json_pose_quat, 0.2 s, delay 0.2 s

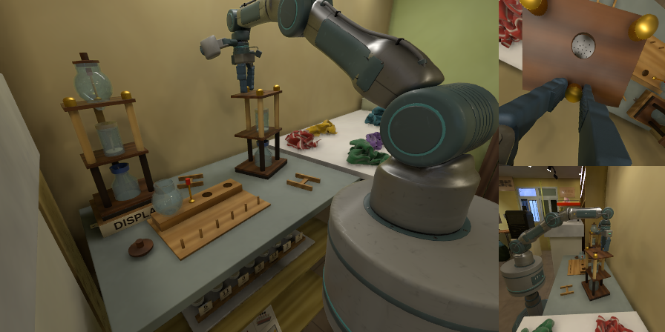R 737 114 355, -2 -1 -100, -56 83 0, 26. Base. Camera -227 411 453, 87 -27 -41, -32 -95 -6
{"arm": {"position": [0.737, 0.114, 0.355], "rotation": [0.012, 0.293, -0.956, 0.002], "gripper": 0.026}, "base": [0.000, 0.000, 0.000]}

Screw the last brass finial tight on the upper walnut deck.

{"arm": {"position": [0.744, 0.115, 0.355], "rotation": [0.011, 0.080, -0.997, 0.005], "gripper": 0.022}}
